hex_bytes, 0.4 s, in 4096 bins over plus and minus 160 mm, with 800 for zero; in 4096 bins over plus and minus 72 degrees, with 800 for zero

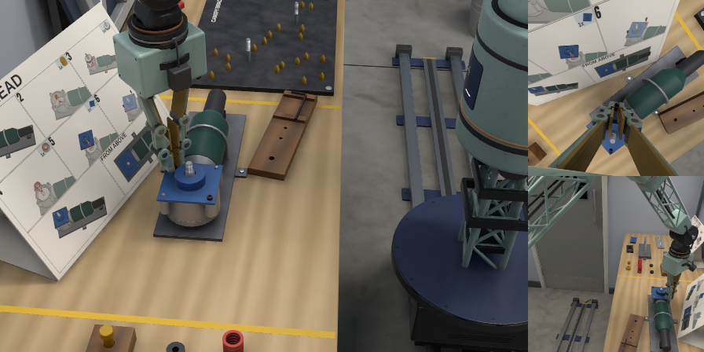R -157 787 955, 0 100 0, 79 0 62, 8. Camera 889, 0 66 75, 100 0 0

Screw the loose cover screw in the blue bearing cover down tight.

8007FE8047FC801BE9FFF
